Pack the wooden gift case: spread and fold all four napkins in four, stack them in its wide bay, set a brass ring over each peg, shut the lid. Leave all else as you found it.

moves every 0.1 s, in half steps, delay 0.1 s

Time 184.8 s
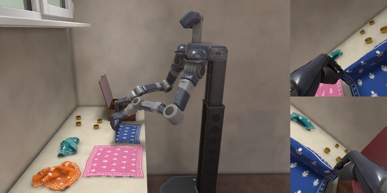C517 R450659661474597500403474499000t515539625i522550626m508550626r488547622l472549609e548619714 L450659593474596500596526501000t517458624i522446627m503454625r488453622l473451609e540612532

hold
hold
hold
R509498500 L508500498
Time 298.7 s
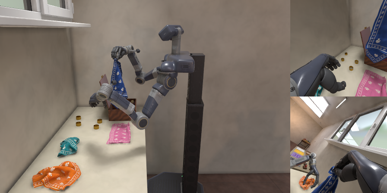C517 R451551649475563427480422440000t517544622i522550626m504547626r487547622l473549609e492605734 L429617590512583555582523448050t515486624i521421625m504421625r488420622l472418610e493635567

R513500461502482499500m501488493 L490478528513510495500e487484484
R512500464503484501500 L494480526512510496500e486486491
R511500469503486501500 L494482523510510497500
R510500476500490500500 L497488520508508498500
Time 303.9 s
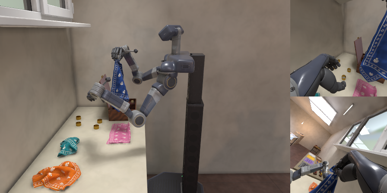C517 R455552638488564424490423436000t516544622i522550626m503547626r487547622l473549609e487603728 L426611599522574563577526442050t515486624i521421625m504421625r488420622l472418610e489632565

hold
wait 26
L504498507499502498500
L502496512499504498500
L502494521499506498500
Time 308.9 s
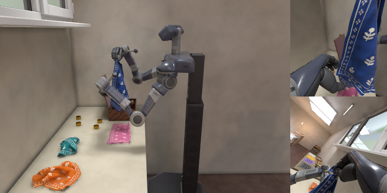C517 R455552638488564424490423436000t516544622i522550626m503547626r487547622l473549609e487603728 L443612628541576551563517424050t515486624i521421625m504421625r488420622l472418610e489634570

hold
hold
hold
hold
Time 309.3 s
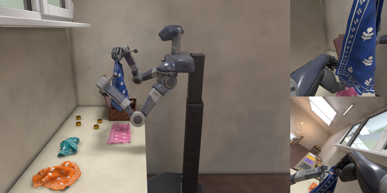C517 R455552638488564424490423436000t516544622i522550626m503547626r487547622l473549609e487603728 L443612628541576551563517424050t515486624i521421625m504421625r488420622l472418610e490634570

hold
hold
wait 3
L503496501t500494500i500505500m500505500r500505500l500504500
L505494502
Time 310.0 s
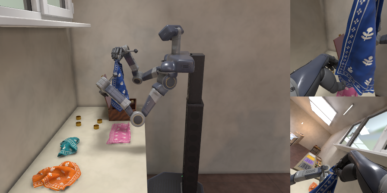C517 R455552638488564424490423436000t516544622i522550626m503547626r487547622l473549609e487603728 L443612628541576551563517424050t515486624i521421625m504421625r488420622l472418610e489634570

L508492502i500505500m500505500r500506500
L508494502t500496500i500505500m500505500r500506499l500504500
L505496502t500497500i500505500m500505500r500506500
Lt500497500i500505500m500505500r500506500l500504500
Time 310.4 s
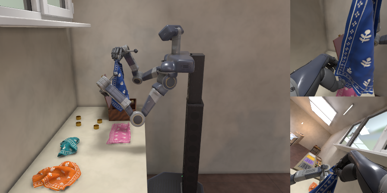C517 R455552638488564424490423436000t516544622i522550626m503547626r487547622l473549609e487603728 L444611629541576551562517424037t515480624i521428626m504427625r488428622l472424610e489634570

Lt500497500i500505500m500505500r500505500l500504500
Lt500496500i500505500m500505500r500506500l500504500
Lt500496500i500506500m500505500r500506500l500504500
Lt500496500i500506500m500505500r500505500l500505500
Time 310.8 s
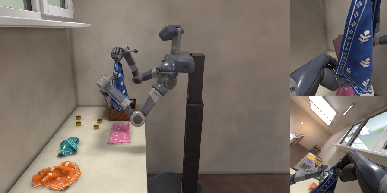C517 R455552638488564424490423436000t516544622i522550626m503547626r487547622l473549609e487603728 L444611629541576551562517424027t515476624i521434626m504434625r488435622l472429610e489634570

Lt500496500i500506500m500505500r500506500l500505500
Lt500496500i500506500m500505500r500506500l500505500
Lt500496500i500506500m500505500r500506500l500506500
Lt500496500i500506500m500505500r500506500l500506500
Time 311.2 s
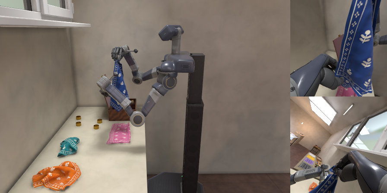C517 R455552638488564424490423436000t516544622i522550626m503547626r487547622l473549609e487603728 L444611629541576551562517424016t515471624i521441626m504440625r488442622l472434610e489634570

Lt500495500i500506500m500505500r500506500l500506500
Lt500495500i500506500m500505500l500506500
Lt500495500m500505500l501506500
Lt500495500m500505500l501506500
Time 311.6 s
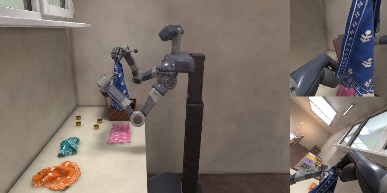C517 R455552638488564424490423436000t516544622i522550626m503547626r487547622l473549609e487603728 L444611629541576551562517424004t515466624i521448626m504446625r488448622l472442610e489634570

Lt500495500m500503500
Lt500495500i500504499m500505500r500504500l500506499
Lt500494500m500505500
R503502501500502500500 L502496495t500493499m500505499
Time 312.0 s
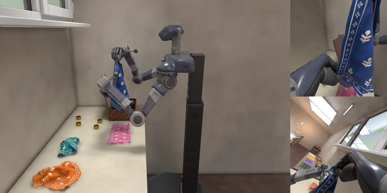C517 R455552638488564424490423436000t516544622i522550626m503547626r487547622l473549609e487603728 L444611629541576551562517424000t515463625i521449626m504449627r488450622l472449609e489634570

R502506504 L501492488499496503500t501483495i499510497m501505497
R499510507503504501500 L500488479500492504500t503468486i498518492m501509495
R500514509504506500500 L498486471500490504500t505458475i496525487m501511493
R498520510504508500500 L499484464498490505500
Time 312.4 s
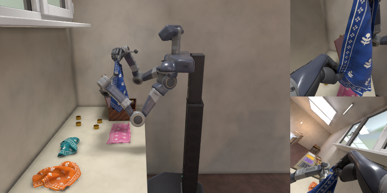C517 R454554639486565425488424436000t516544622i522550626m503547626r487547622l473549609e488604729 L443609626537576553565519426000t514461625i521450626m504454625r488453622l472451609e490634569

R497522511504508500500 L500480462497488506500t507460477
R497522511504508498500 L499478460498486508500e505492470
R498522510504510498500 L499480460498486508500e511490460
R498522508504510500500 L501480459497486506500e509490466
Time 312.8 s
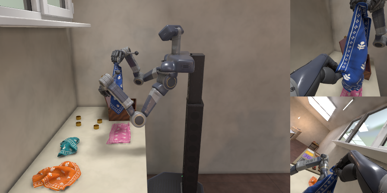C517 R453559641482567428483426435000t516544622i522550626m503547626r487547622l473549609e491607731 L442605617528579554571521433000t515458624i522450626m505454624r488453622l472451609e491632563

R498524508504508500500 L502478461498486508500
R497524506504508500500 L502478461498486508500
R497522504506510499500 L503480462497486506500
R496522502505510497500 L503480464495486507500e510490472
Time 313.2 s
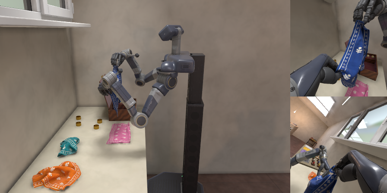C517 R452564642478570432479429433000t516544622i522550626m503547625r487547622l473549609e493609733 L442601608518582555577524440000t515457624i522450626m505455624r488453622l472451609e493631558

R496522500504508498500 L505480463496486509500e514488463
R497522499504508500500 L506482465496486509500e514490467
R497522499506510499500 L507482467496486509500
R497520499505510497500e507498510 L505482468495488507500t505463478
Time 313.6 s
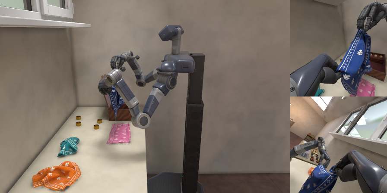C517 R450569643474573436473431432000t516544622i522550626m503546625r487547622l473549609e495611734 L442597600507584554581527448000t515457624i522450626m505455624r488453622l472451609e496629552

R496522500505508497500 L506482469495488507500
R496520500506508499500 L509482470494486510500
R496520497504508500500 L509482470494486510500e513492477
R496520497504508498500 L509482470493488508500e518486466
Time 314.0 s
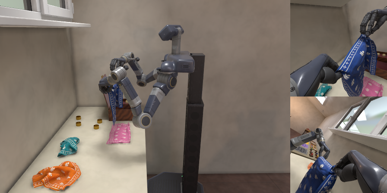C517 R449574642471576441468435432000t516545622i522550626m503546625r487547622l473549609e496611735 L442594593496586550584530455000t515457624i522449626m505455624r488453622l472451609e498627548

R496522497505508497500 L509482470493488508500e516486471
R496520497505510497500 L510482472493486508500
R496520497505510497500 L511484474493486508500
R495520496505508497500t504530482 L512484476493488508500
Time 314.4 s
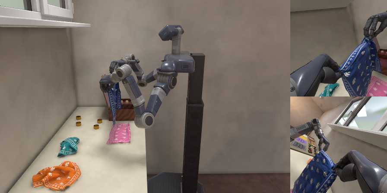C517 R447579642469578446462438432000t516545622i522550626m503546625r487547622l473549609e496611736 L444590586486588545586533462000t516456624i522449626m505455624r488453622l472451609e501625543

R495520496505508497500 L512484476493488508500
R497518495505508497500 L513486477495488507500
R498514496505506497500 L512488480494490506500t504464478
R499510498504504498500 L509490486496494505500e509492486
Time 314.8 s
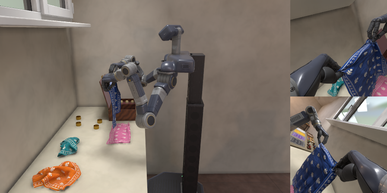C517 R446584640468581451456441432000t516545622i522551626m503546625r487547622l473549609e496611735 L445588581477589539587537468000t517456624i523448626m505456623r488453622l472451609e503624541

R499508498502504499500 L506492490497496504500e512492484
Le509494491
L504496498498498501500
hold
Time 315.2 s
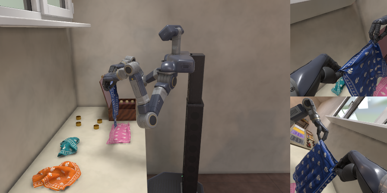C517 R445585639468582452454443432000t516545622i522551626m503547626r487547622l473549609e495611734 L446586579474590536588538470000t518455623i523447627m505456623r488453622l472451609e505623538

hold
hold
hold
hold
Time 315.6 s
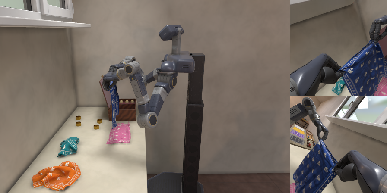C517 R445585639468582452454443432000t516545622i522551626m503547626r487547622l473549609e495611734 L446586579474590535588538470000t518455623i523446627m505459622r488453622l472451609e505623538

hold
Lm500504498
hold
hold
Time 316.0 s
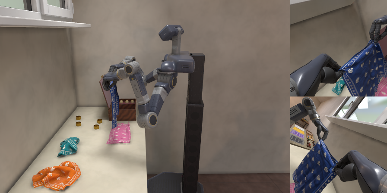C517 R445585639468582452454443432000t516545622i522551626m503547626r487547622l473549609e495611734 L446586579474590535588538470000t518454623i523445627m505459621r488453622l472451609e505623538

hold
B499502500
B496509500
B490519499
